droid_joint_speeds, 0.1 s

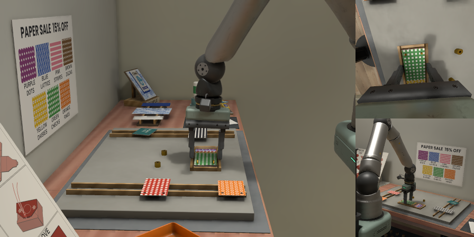R joints -27 36 -29 119 38 32 60, 491 29 46, 4 4 -100, 100 0 4, 62. Torso joints 519. Base. Camera 490 1142 422, 6 -97 -24, -100 -6 -1

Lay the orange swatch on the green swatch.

[-0.10, -0.01, -0.13, -0.08, -0.14, 0.24, 0.15, 0.44, 0.001, 0.000, 0.000, 0.00]
